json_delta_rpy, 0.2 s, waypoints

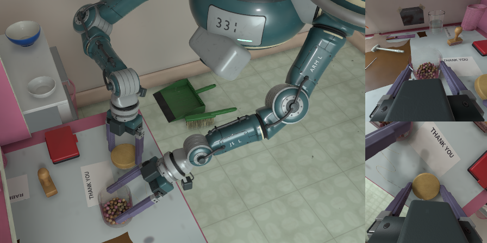R 293 -214 27, 13 -2 -99, -15 -99 0, 74. L 448 -155 51, 57 -65 -50, -75 -66 0, 73. Camera 863 155 869, -64 -23 -73, -36 93 2

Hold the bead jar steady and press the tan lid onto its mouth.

{"right": {"position": {"x": -0.2, "y": 0.1, "z": -0.2}, "grip": 0.79}, "left": {"position": {"x": 0.0, "y": -0.1, "z": 0.1}, "rotation": {"roll": 0.0, "pitch": 0.1, "yaw": 0.0}, "grip": 0.79}}
